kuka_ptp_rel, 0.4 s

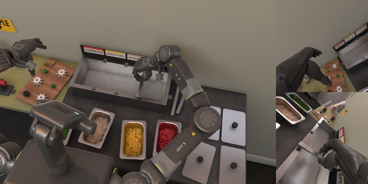R joints 106 38 -85 76 -60 74 125, 575 -138 120, 5 0 -100, 1 100 0, 10, tips 15 35 124, 23 60 125, 6 60 125, -10 43 56, -22 42 51. L joints 133 65 -73 126 83 -94 59, 433 249 313, 26 0 -97, -97 0 -26, 96, tips 15 12 123, 21 -106 124, 4 -106 125, -13 -107 122, -28 -104 102. Torso joints 173. Base. Camera -112 -269 1077, 53 12 -84, 22 -97 1

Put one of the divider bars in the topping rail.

R: PTP_REL {A1 -1.10, A2 -0.99, A3 0.24, A4 -2.62, A5 0.41, A6 0.73, A7 -3.07}
R: GRIP(0.0)
